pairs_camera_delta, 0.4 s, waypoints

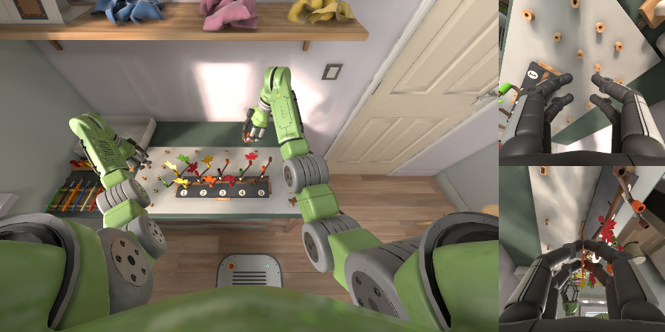R -1 -123 711, -36 59 72, 27 81 -52, 0, tips 18 -4 146, 18 9 146, -18 6 146, -18 -7 146. L -495 -24 782, 16 43 89, -59 -68 44, 27, tips 19 21 147, 18 -22 147, -18 -21 147, -18 21 147. Base. Head 0 57. Camera 1629, 0 -54 -84

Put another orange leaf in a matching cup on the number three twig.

R: position x=-97 y=+39 z=+1 rotation rx=+0.2 ry=-3.1 rz=-2.1 thumb thumb_x=+0 thumb_y=+5 thumb_z=-3 index index_x=+0 index_y=-9 index_z=-4 middle middle_x=+0 middle_y=-11 middle_z=-5 ring ring_x=+0 ring_y=+11 ring_z=-5 | L: position x=+0 y=+0 z=+0 grip=+1 thumb thumb_x=+0 thumb_y=+0 thumb_z=+0 middle middle_x=+0 middle_y=+0 middle_z=+0 ring ring_x=+0 ring_y=+0 ring_z=+0 | base forward=+0 left=+0 turn_left=+0.0 | head pan=-0.1 tilt=+0.0
